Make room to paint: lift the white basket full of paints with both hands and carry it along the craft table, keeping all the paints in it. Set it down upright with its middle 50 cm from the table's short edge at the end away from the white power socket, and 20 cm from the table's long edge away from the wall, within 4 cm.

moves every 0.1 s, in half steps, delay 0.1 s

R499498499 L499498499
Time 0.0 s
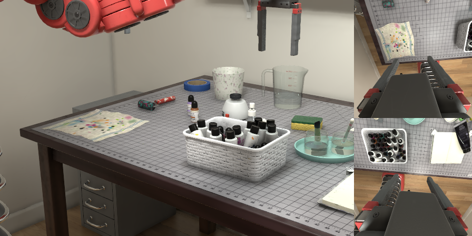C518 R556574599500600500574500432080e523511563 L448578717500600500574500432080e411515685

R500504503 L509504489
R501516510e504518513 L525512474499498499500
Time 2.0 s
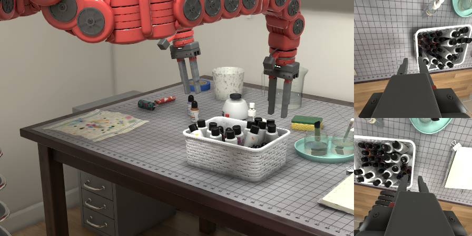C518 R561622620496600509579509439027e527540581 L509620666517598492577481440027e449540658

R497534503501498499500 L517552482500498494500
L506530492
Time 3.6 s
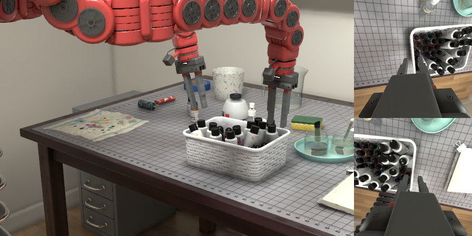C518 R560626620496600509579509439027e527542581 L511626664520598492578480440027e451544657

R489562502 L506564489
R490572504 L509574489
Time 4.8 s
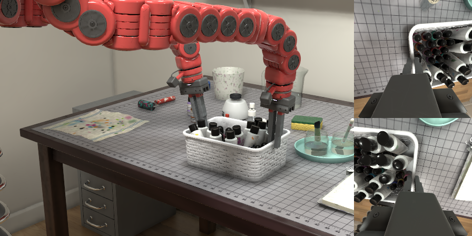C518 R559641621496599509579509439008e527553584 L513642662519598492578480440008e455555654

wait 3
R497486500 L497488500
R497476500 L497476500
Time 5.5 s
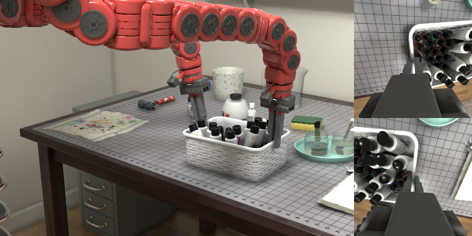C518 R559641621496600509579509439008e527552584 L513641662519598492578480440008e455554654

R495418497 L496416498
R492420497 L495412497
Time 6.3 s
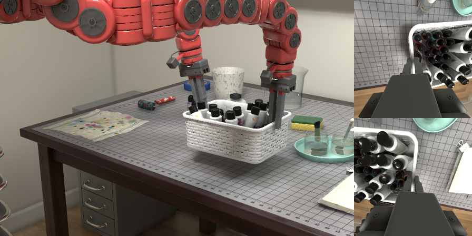C518 R559628621496600509579508439008e526542582 L513628662519598492578480440008e453545655

hold
hold
R487490506 L487488506
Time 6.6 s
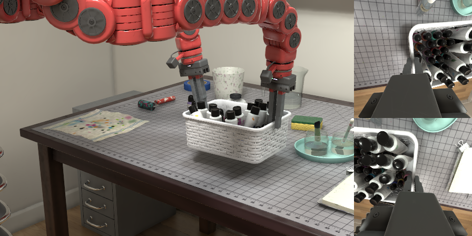C518 R559628621496600509579509439008e526542581 L513628662519598492578480440008e453545655

R476488516 L476488516
R460488528 L462488529
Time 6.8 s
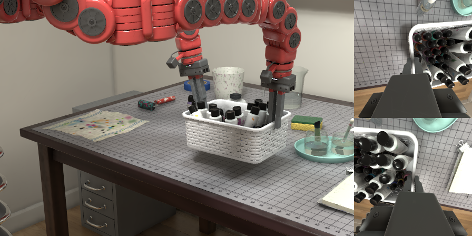C518 R558628622496600509579509439008e526542582 L512628663519598492578480440008e452545656

R445488541 L447488542
R430488554 L430488554
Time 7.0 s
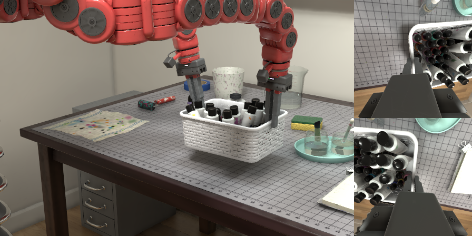C518 R555628624496600509579509439008e524541584 L509628666519598492577480440008e449544658

R417488566 L417490566
R407488576 L407490576
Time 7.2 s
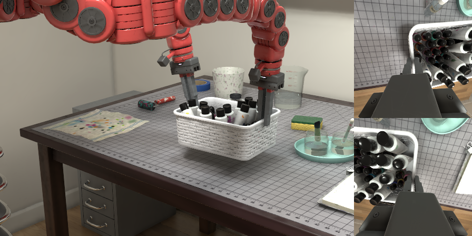C518 R550628629496600509579508439008e521541587 L504628671519598492577480440008e444544661

R399488582 L399490582
R395488586 L395490583
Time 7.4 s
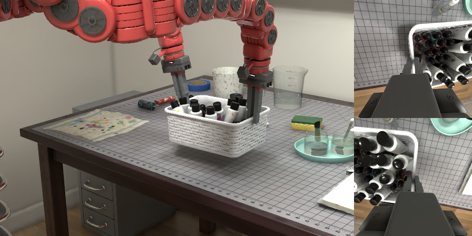C518 R542628635496600509579508439008e517540591 L497628677519598492577480440008e438543665

R393488588 L393490588e422490559
R393488588 L392490586e425496557
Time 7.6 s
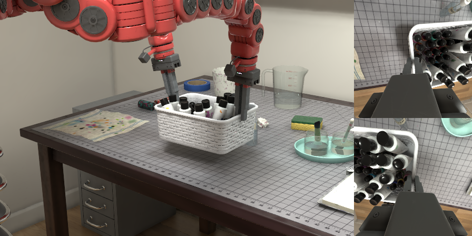C518 R535628642496600509579508439008e513540596 L489628684520598492577480440008e432543670

R392488589 L393490588e423494558
R395492589 L393494588
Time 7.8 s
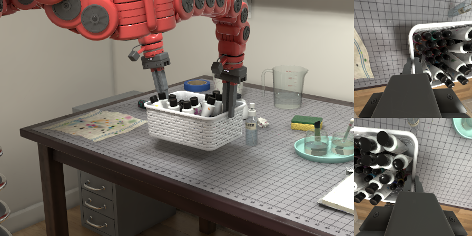C518 R526628649496600508579508439008e508540601 L481628691519598492577480440008e425542674

R396496588 L396496585
R402510580 L404512578
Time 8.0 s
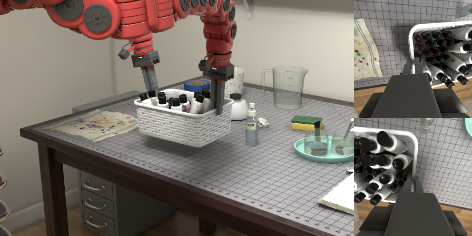C518 R519628657496600509579508439008e503540607 L473628698520598492577479440008e420542678

R414524569 L416524568
R433536552 L435538550
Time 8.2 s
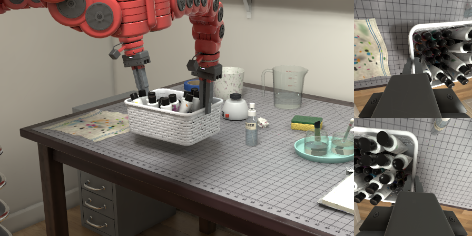C518 R512630663496600509579508439008e499541612 L466630704520598492577479440008e415544681

R454546533 L454546533
R472544517 L472544517
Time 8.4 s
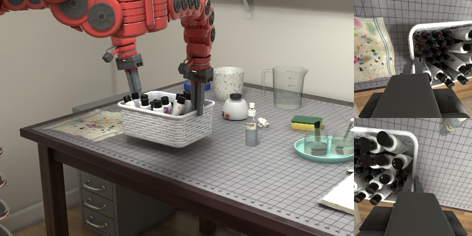C518 R507634667497600509579508439008e496544616 L462635708520598491578479440008e413546683

R484538506 L487536506
R494526500 L494526500
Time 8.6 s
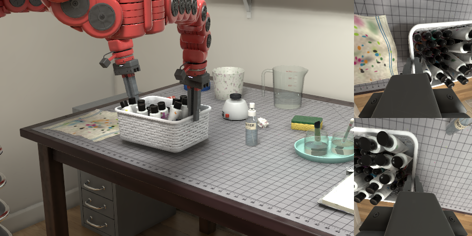C518 R506638668496600509579508439008e495546617 L460638709520598491578479440008e412548684

R496516496 L497516497
hold
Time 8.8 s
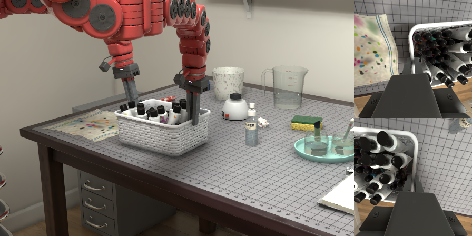C518 R506641668496600509579509439008e495549618 L460641709519598492577479440008e413550685

hold
hold
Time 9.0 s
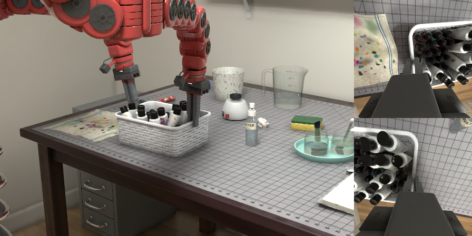C518 R506641668496600509579509439008e495549618 L460641709519598492577479440008e413551685

hold
R497502497500500500520 L499502496500500500519
hold
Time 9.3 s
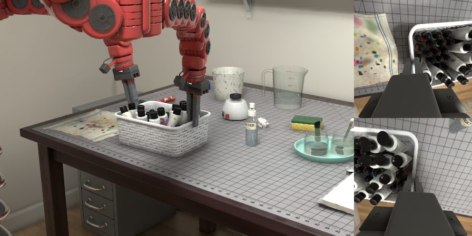C518 R506641668496600509579508439008e495549618 L460641709519598492577479440008e413551685

hold
hold
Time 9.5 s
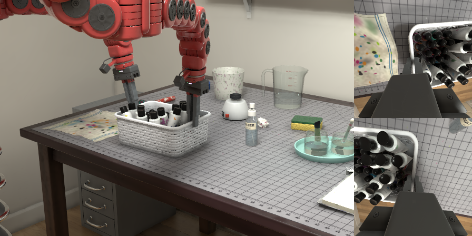C518 R505642668496600509579508439019e495550619 L460642709519598492578480440019e413551685

R500498497
hold
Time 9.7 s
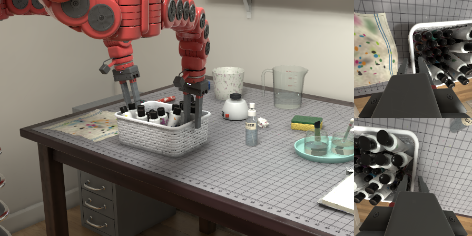C518 R505642668496600509579508439028e495550619 L460642709519598491578479440027e413552685

R500492497 L499492499
R500474497 L496474501
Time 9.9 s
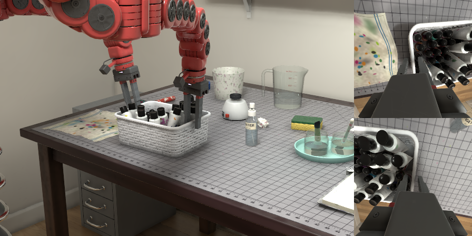C518 R506642668496600509579508439028e495550619 L460642709519598491577479440027e413552685

R502452496 L493452504
R505418493 L487418506
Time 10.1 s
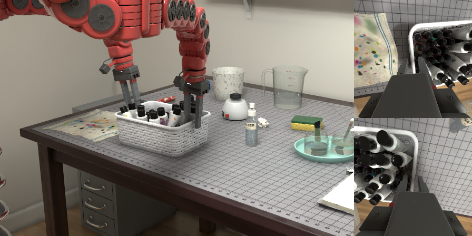C518 R506641668496600509579508439028e495550618 L460641709519598491577479440027e413551685

R506392492501500499540 L484392509500500500540
R505378493501500501540e511438477 L485376508500500500540
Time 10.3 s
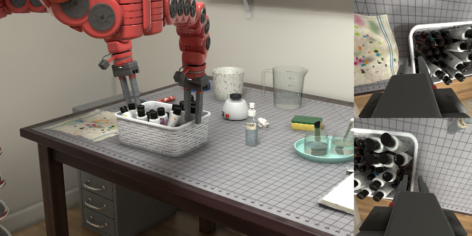C518 R506634667497600509579508439028e495543616 L459635710519598492578480440027e411545685

R500378494501500501540e508448476 L490376504500500500540
R500394497501500501540 L497396500499500499539e482456500
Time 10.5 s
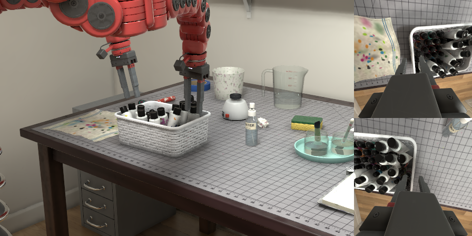C518 R506625667497599510579508439046e496538614 L458625711519598492578480440048e408540685

R499418496499500501527 L497418497
R499444499e504480502 L500444500
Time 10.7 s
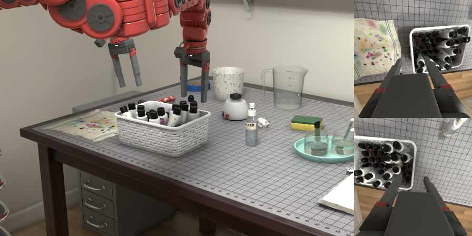C518 R507617667497599510579509439075e496535613 L458618711520598492578480440077e407537684

L497470497
hold
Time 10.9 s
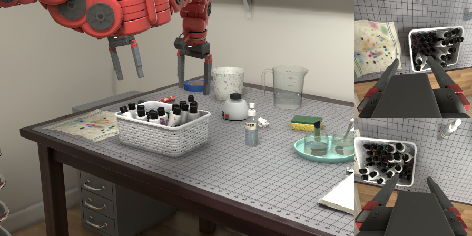C518 R507613667497599510579509439080e496534613 L457613711520598492578479440080e407536684

hold
hold
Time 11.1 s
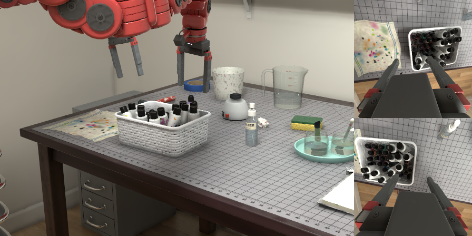C518 R507612667496600509579509439080e496534613 L457613711520598491578479440080e406536684

hold
hold
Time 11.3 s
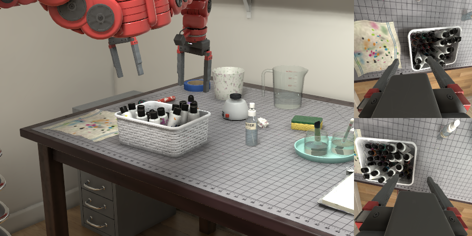C518 R507612667496600509579509439080e496534613 L457613711520598491577479440080e406536684

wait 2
R500498497
R502498496 L502496496
hold
R502498496
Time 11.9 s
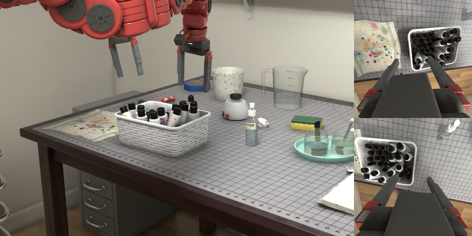C518 R507612667496600509579509439080e497534613 L458612711520598491577479440080e407536684

hold
hold
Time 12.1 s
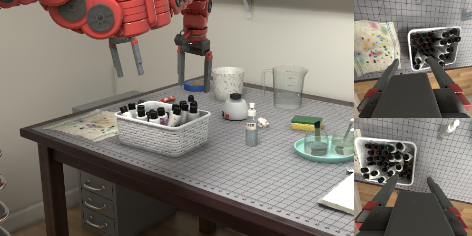C518 R507612667496600509579509439080e497534613 L458612711520598491577479440080e407536684

hold
hold
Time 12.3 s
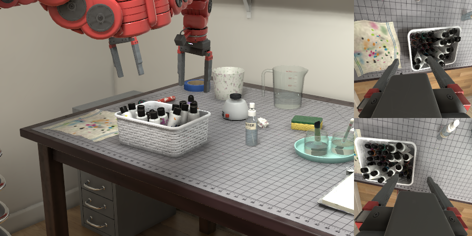C518 R507612667496600509579509439080e497534613 L458612711520598491577479440080e407536684

hold
hold
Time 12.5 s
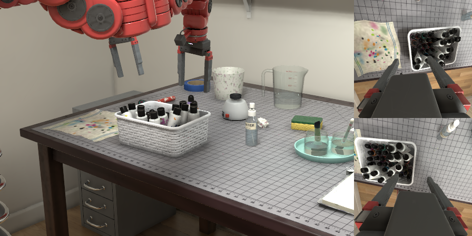C518 R507612667496600509579509439080e497534613 L458612711520598491577479440080e407536684

hold
hold
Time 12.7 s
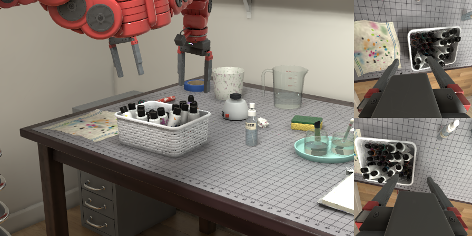C518 R507612667496600509579509439080e497534613 L458612711520598491577479440080e407536684

done
